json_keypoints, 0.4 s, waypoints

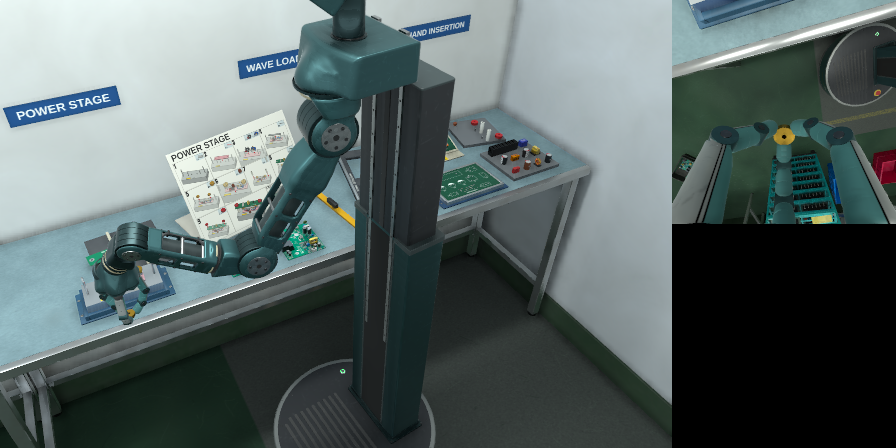R 536 -153 154, 0 0 -100, -66 75 0, 19, tips 0 -18 151, 15 9 152, -16 9 152. Base. Camera 619 882 1145, -42 -66 -62, -84 54 -1
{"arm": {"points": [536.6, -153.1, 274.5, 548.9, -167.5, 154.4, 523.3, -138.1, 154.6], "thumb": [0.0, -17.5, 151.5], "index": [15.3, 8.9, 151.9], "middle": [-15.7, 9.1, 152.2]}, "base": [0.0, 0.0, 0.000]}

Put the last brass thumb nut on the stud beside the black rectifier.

{"arm": {"points": [535.1, -153.0, 275.3, 542.8, -161.9, 155.3, 526.9, -143.6, 155.4], "thumb": [0.0, -10.7, 148.6], "index": [6.1, 3.7, 147.7], "middle": [-5.2, 2.3, 146.6]}, "base": [24.8, 0.1, 0.004]}
